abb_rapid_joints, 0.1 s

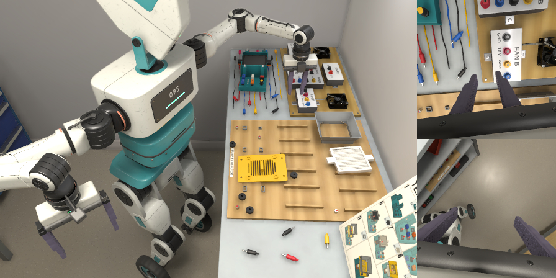R joints 82 112 -54 125 -70 112 -139, 219 -470 229, 0 0 -100, -40 -92 0, 128. L joints 92 92 -89 100 91 -93 -48, 359 526 106, 0 0 -100, 83 55 0, 41. Torso joints 371. Base. Camera 764 -647 993, -44 57 -69, 83 56 -6
T_ROB_R: MoveAbsJ [82.4,112.2,-54.1,124.7,-70.0,111.6,-139.2], vmax, fine, tool0;
T_ROB_R: g_MoveTo 128.0;
T_ROB_L: MoveAbsJ [92.0,91.8,-88.6,100.4,90.6,-93.5,-48.0], vmax, fine, tool0;
T_ROB_L: g_MoveTo 40.9;
Set_torso [371.4];
Set_base [0.0,0.0,0.0];

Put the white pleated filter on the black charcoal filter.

T_ROB_L: MoveAbsJ [91.0,83.6,-87.9,98.9,90.6,-93.1,-55.5], vmax, fine, tool0;
